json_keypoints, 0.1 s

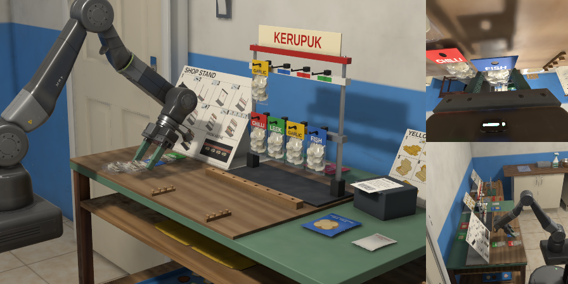R 428 -138 54, -64 0 -77, 0 -100 0, 63. Base. Camera -591 -1712 617, 61 75 -26, 78 -63 1
{"arm": {"points": [505.6, -137.9, 146.2, 428.4, -96.1, 54.4, 428.5, -179.5, 54.3]}, "base": [0.0, 0.0, 0.000]}

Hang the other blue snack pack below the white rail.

{"arm": {"points": [508.2, -156.2, 177.3, 441.4, -117.4, 77.4, 441.5, -195.9, 77.7]}, "base": [0.0, -0.1, 0.000]}
